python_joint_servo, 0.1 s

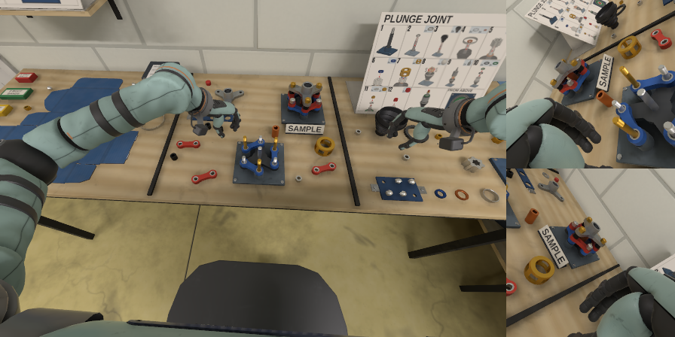R joints 64 99 -64 123 89 -48 43, 466 -321 163, 0 0 -100, 94 34 0, 24, tips 13 21 105, 18 58 106, 3 58 105. L joints 59 51 -48 107 84 -75 37, 514 98 117, 0 -1 -100, -69 73 0, 27, tips 13 -20 105, 18 -59 105, 3 -59 105. Torso joints 233. Base. Camera 138 4 542, 52 4 -86, 6 -100 -1
right.servo_j([1.115, 1.724, -1.122, 2.140, 1.549, -0.831, 0.755])
right.gripper.move(0.024)
right.move_thumb(0.013, 0.021, 0.105)
right.move_index(0.018, 0.058, 0.106)
right.move_middle(0.003, 0.058, 0.105)
left.servo_j([1.037, 0.884, -0.834, 1.874, 1.464, -1.314, 0.649])
left.gripper.move(0.027)
left.move_thumb(0.013, -0.020, 0.105)
left.move_index(0.018, -0.059, 0.105)
left.move_middle(0.003, -0.059, 0.105)
torso.move(0.233)
base.move(0.000, 0.000, 0.000)

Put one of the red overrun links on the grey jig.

right.servo_j([1.117, 1.725, -1.121, 2.141, 1.552, -0.835, 0.756])
right.gripper.move(0.025)
right.move_thumb(0.013, 0.020, 0.105)
left.servo_j([0.958, 0.964, -0.799, 1.924, 1.321, -1.361, 0.936])
left.move_thumb(0.013, -0.019, 0.104)
